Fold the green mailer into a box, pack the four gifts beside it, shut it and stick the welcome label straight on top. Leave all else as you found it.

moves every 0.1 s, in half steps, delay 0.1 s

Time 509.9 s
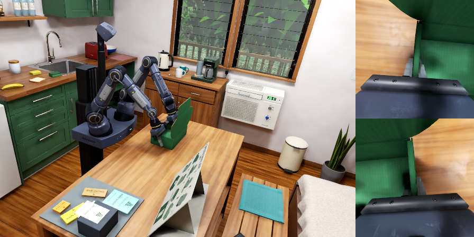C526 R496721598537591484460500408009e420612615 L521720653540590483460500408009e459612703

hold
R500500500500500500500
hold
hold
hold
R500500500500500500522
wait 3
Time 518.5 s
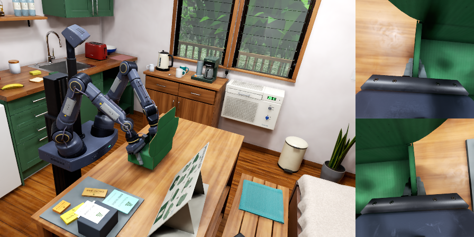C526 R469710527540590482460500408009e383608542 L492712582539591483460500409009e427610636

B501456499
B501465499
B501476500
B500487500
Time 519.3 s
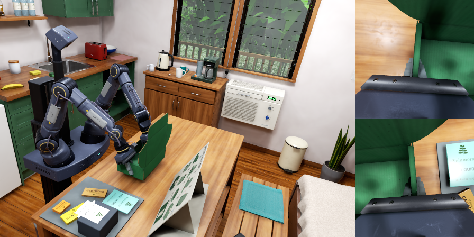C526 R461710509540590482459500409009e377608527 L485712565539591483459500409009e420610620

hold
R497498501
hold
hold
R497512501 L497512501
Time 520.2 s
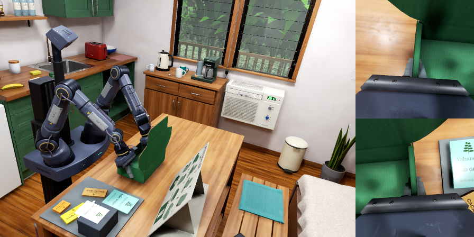C526 R461717509540590482460500408009e381610527 L485718564539591483460500408009e423611616

R497514501 L500512500
R497506501 L500504500
hold
hold
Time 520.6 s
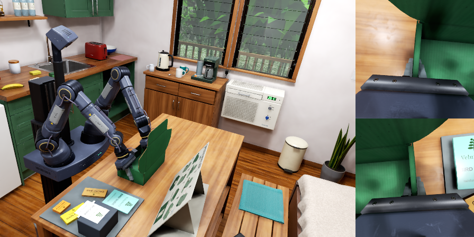C526 R461719509540590483460500408009e382611527 L485720564539591483460500408009e423612615

R497498501500500500521 L500500500499500497521
L500498500
hold
hold
hold
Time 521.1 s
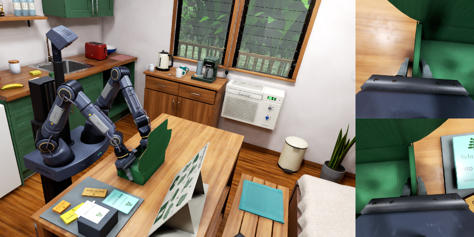C526 R461719509540590483460500408028e382611527 L485720564539590483460500408030e423612615

L499502502500500500500
R497488501 L497490501
R497466501 L499468502
R497440501 L499442502
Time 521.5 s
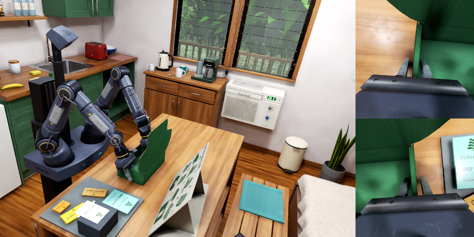C526 R461716509540590483460500408030e380610527 L485717564539590483460500409030e422611617

R495420497 L498420503
R483418490501496505540 L498414508501500503500
R467432478503492511540 L501420522500500507500
R449456465502486515540 L505438543500500516500
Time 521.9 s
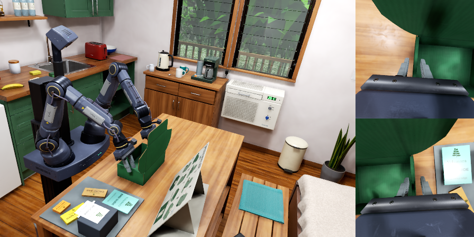C526 R458700507537591484463499407030e369606522 L485700567537591483460499408030e417608627

R432478454505482519540 L507458562500502523500
R421494448506480525538 L508472577499502529500
R414506441505478526500 L509478587499502532500
R412516440505476526500 L509480590500504535500
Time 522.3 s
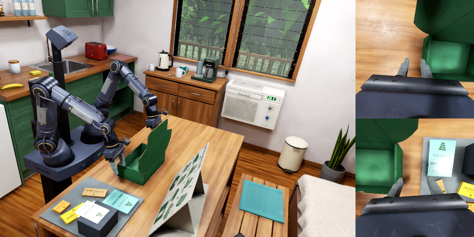C526 R442698496524597492477498403074e360605513 L487693582518597482460490409030e417608637

R412522440507476527500 L509480590500504535500
R414526441507476527500 L506484571500502528500
R414528441505478526500
R432524454504482521500 L498498508
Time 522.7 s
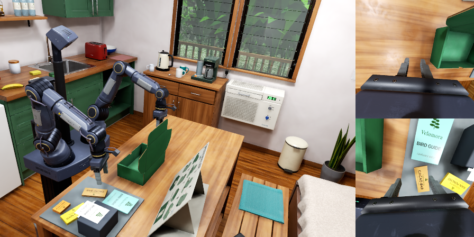C526 R424703483505600499494499400074e357607508 L488690596499598481461482410030e421610640

R463512476
R491502495500498504500
hold
R499498502
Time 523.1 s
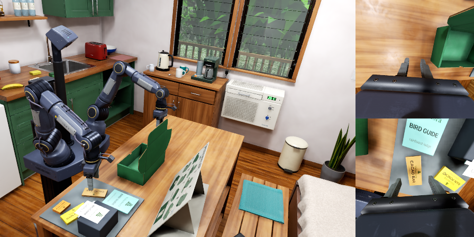C526 R420705480500600500498500400074e358607507 L488690596499598481461483410030e421610640

R497514501
R497542498
R497562498
R498560499
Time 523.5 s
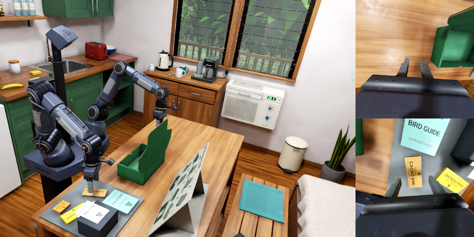C526 R420713480500600500498500400074e362608506 L488690596500598481461483410030e421610640

R499548502
R499530502
R497516501
hold
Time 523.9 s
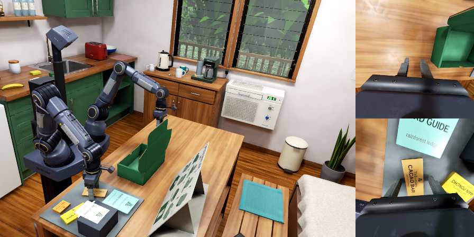C526 R420720480500600500498500400074e366610504 L488690596500598481461483410030e421610640

hold
hold
R500498500500500500460
R500498500500500500460
R499500502500500500460
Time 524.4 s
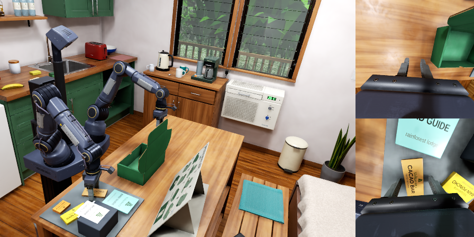C526 R420721479500600500498500400074e366610504 L488690596500598481461483410030e421610640

hold
R497498501500500500460
R498498499500500500460
R498498499500500500490
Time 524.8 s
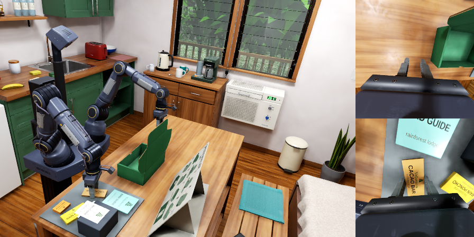C526 R420721479500600500498500400049e366610504 L488690596500598481461483410030e421610640

R499498502500500500490
R499498502500500500490
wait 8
R498498499
hold
hold
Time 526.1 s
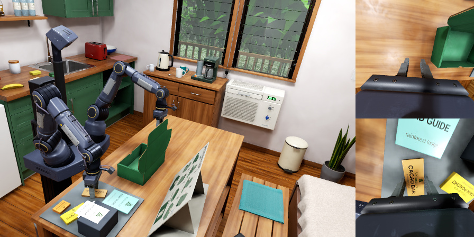C526 R420721479500600500498500400049e366610504 L488690596500598481461483410030e421610640

R499498502
R499496502
R499486502
R499472502
R505446508500502500500
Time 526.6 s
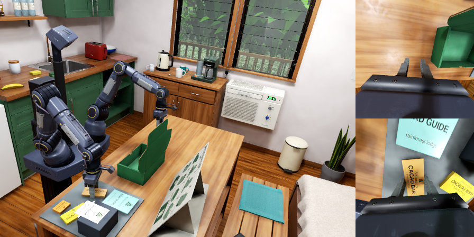C526 R420718480500600500498500400049e365609505 L488690596500598481461483410030e421610640

R511424516500504500500
R524426533500506500500
R538438549500508500500
R551454563500510500500
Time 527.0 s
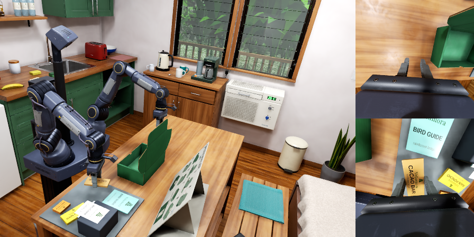C526 R425704486500600500494500400049e360607508 L488690596500598481461483410030e421610640

R557464572500512500500
R561470577500512500500e539500533
R563472578500512500500
R563474578501514498500
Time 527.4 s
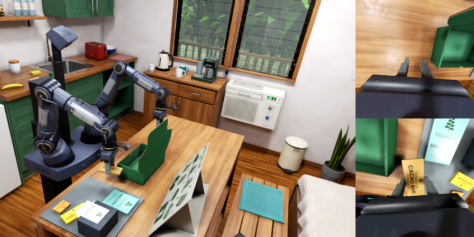C526 R438697502499600500485499401049e368607515 L488691596500598481461483410030e421610640

R563478578501514498500
R564482580501514498500
R563488578500512500500
R564492580500512500500
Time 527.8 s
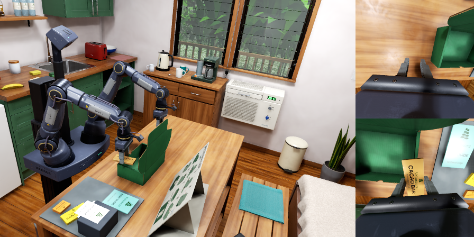C526 R452693518500600500475500403049e378609522 L488690596500598481461483410030e421610640

R565496581501512498500
R565498579501514498500
R561502577500514500500
R557510572500512500500
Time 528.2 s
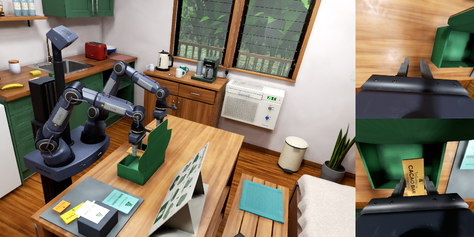C526 R466693536499600500465500406049e390615532 L488690596500598481461483410030e421610640

R547520558499510497500
R534536541501506498500
R521552527501504498500
R511568513
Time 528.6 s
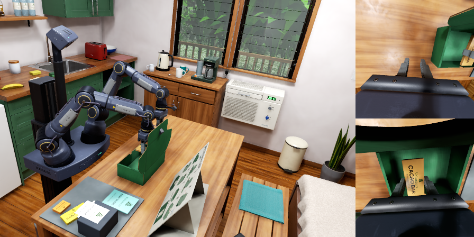C526 R474701545500600500460500408049e399622538 L488691596500598481461483410030e420610640

R501574503
R498578499
R497578498
R497554498
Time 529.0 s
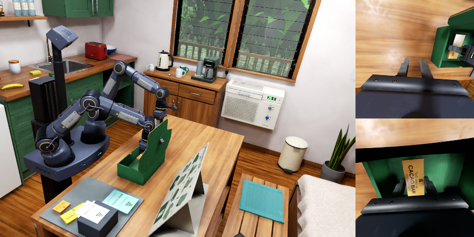C526 R475717546500600500460500408049e404626539 L488691596500598481461483410030e420610640

R497528498
R498510499
R498504499500500500510
hold
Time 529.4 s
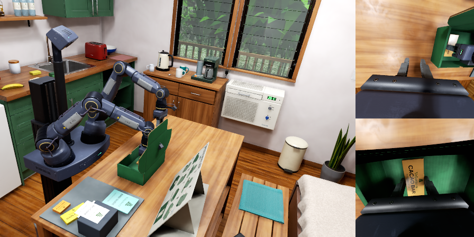C526 R475722546500600500460500408049e405628539 L488691596500598481461483410030e420610640

hold
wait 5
R497498498
hold
hold
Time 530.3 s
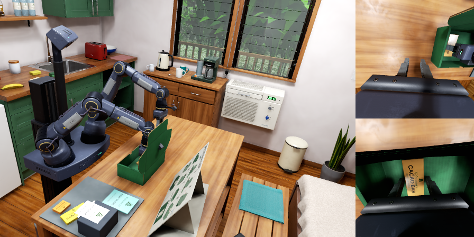C526 R475722546500600500460500408059e405628538 L488691596500598481461483410030e421610640

hold
R498478499
R498452499
R497422498
R491406492500500500525
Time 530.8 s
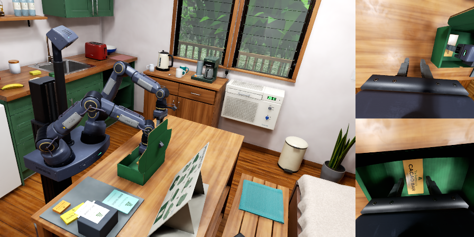C526 R475715546500600500460500408059e402625538 L488691596500598481461483410030e421610640

R482410480
R467432466
R452458448
R438476432e446462470
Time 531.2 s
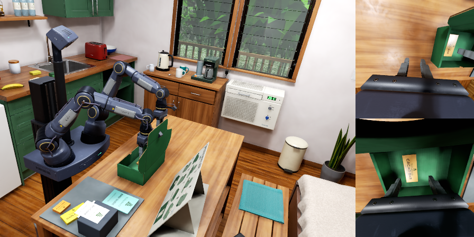C526 R470699541500600500460500408084e393617533 L488691596499598481461483410030e421610640

R427488419
R426496418
R423500414500500500500
R421500413
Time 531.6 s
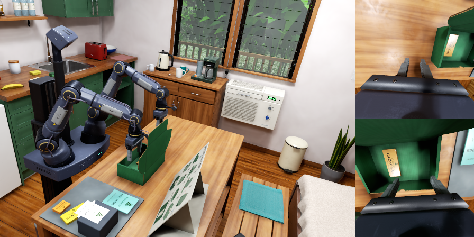C526 R456697524500600500460500408084e380610525 L488690596499598481461483410030e421610640

R420500415
R421502418
R422504416
R422508416
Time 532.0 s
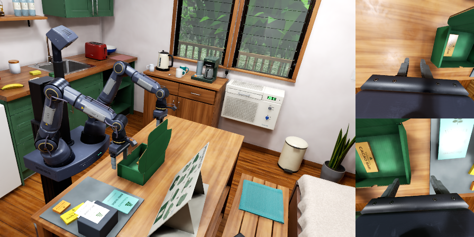C526 R440697506501600500460500408084e367606516 L488690596499598481461483410030e421610640

R420510415
R422510420
R422512420
R420512419
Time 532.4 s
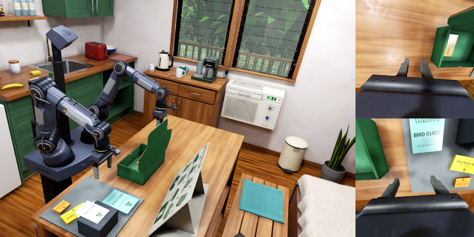C526 R424700488500600500460500408084e356605510 L488690596499598481461483410030e421610640

R420512419
R422512420
R423512419
R422512420
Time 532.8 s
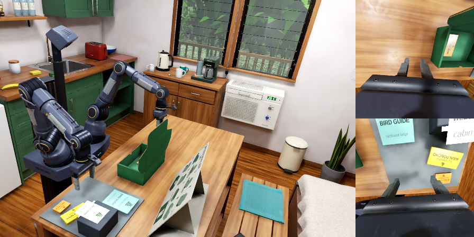C526 R407703471500600500460500408084e348606507 L488690596500598481461483410030e421610640

R422512420
R426510425
R453506453
R481502484
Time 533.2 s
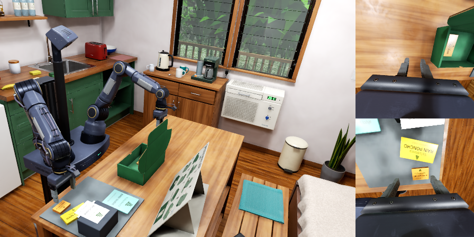C526 R392705455500600500460500408084e346607505 L488690596500598481461483410030e421610640

hold
hold
hold
hold
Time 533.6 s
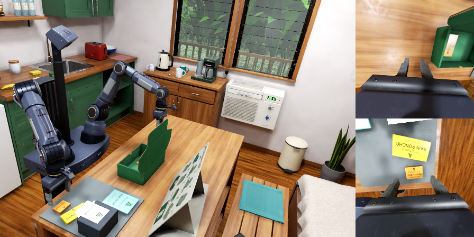C526 R391705454500600500460500408084e346607505 L488690596500598481461483410030e421610640

R501498503
R502498504
hold
hold
hold
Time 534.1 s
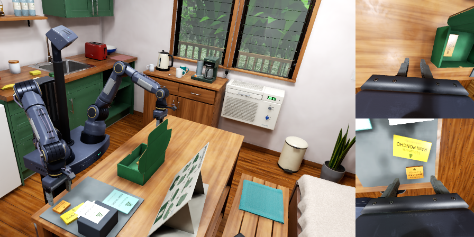C526 R392705454500600500460500408084e346607505 L488690596500598481461483410030e421610640

R499528502500498500500
R500556500
R500566500
R500556500
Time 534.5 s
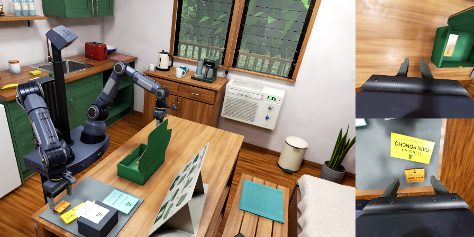C526 R392715454500600500461500408084e352608502 L488690596500598481461483410030e421610640

R499538502e530508492
R499522502
R499510502
hold
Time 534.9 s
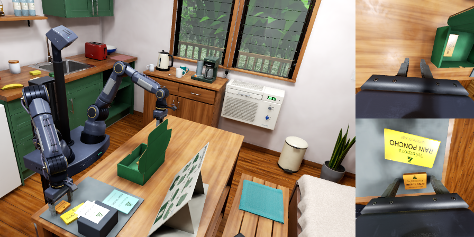C526 R392721454500600500461500408084e357609501 L488690596500598481461483410030e421610640

hold
R499498502500500500460
R499498502500500500460
R497498501500500500460
R497498501498500499460
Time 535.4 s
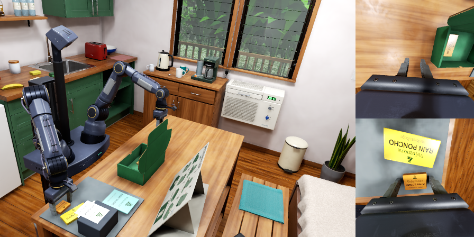C526 R392721454500600500461500408063e357609501 L488690596500598481461483410030e421610640

R497500501498500499460
R499500502500500500490
R499500502500500500490
R500500500500500500490
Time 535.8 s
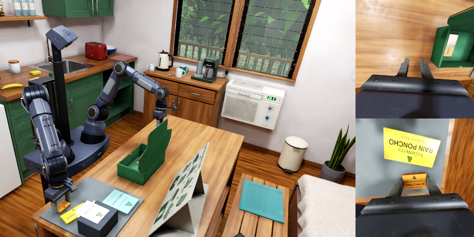C526 R392721454500600500461500408059e356609501 L488690596500598481461483410030e421610640

hold
hold
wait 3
R497488501
R499472502
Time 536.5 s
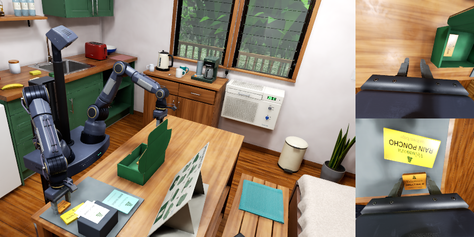C526 R392720454500600500461500408059e356609501 L488691596500598481461483410030e421610640

R505446508500496500500
R514428515500490500500
R527430528500484500500
R537448539500478500500
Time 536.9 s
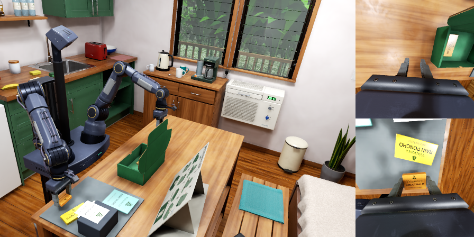C526 R395707457500600500467500406059e349607505 L488690596500598481461483410030e421610640

R551466551500470500500
R558480558500464500500
R562486563500462500500
R564486564500462500500
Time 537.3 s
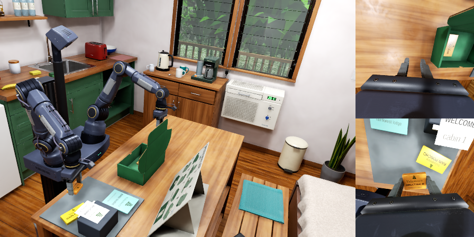C526 R407702469500600499491499400059e349606507 L488690596500598481461483410030e421610640

R564484564501462498500
R565486562501460498500
R563486561500462500500
R564486564500462500500
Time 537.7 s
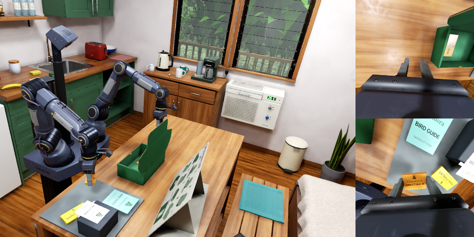C526 R421699482500600500520500402059e355606508 L488690596500598481461483410030e421610640

R562486563500462500500
R562486563500462500500
R564484564501462498500
R564484564501462498500
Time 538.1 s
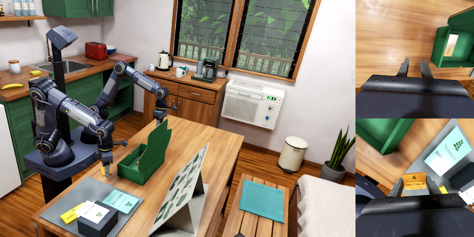C526 R435696496500600500546500411059e364607510 L488690596500598481461483410030e421610640

R562486563501462498500
R561488562500462500500e552510522
R562488563500462500500
R563490566500460500500
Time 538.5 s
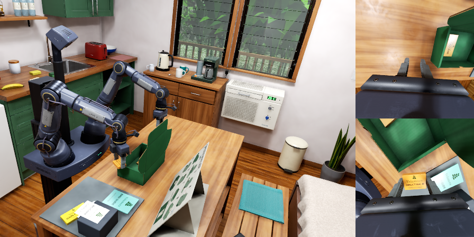C526 R448694509500600500569500428059e374609515 L488690596500598481461483410030e421610640

R560492567501462498500
R558496567501462498500
R552506561500466500500
R544518555500470500500
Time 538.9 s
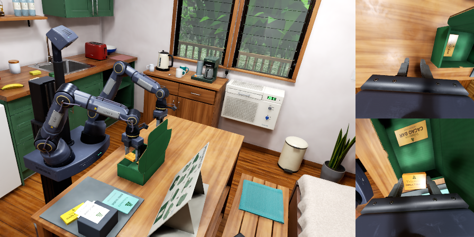C526 R461694523500600500586500449059e385614519 L488690596500598481461483410030e421610640

R532534540499478497500
R521550527499484497500
R509566512
R502578504
